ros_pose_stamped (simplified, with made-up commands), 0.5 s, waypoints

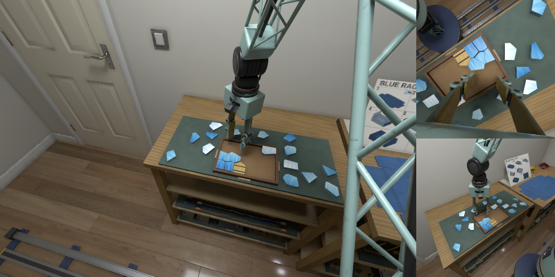R 615 245 88, 0 0 -100, 65 76 0, 69. Camera 56 229 675, 66 17 -73, 25 -97 0
pose: {position: {x: 0.6146, y: 0.2453, z: 0.0878}, orientation: {x: -0.345, y: -0.938, z: 0.001, w: 0.001}}
gripper: {position: 0.0689}

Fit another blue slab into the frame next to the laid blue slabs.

pose: {position: {x: 0.7130, y: 0.2635, z: 0.0762}, orientation: {x: -0.084, y: -0.996, z: -0.001, w: 0.001}}
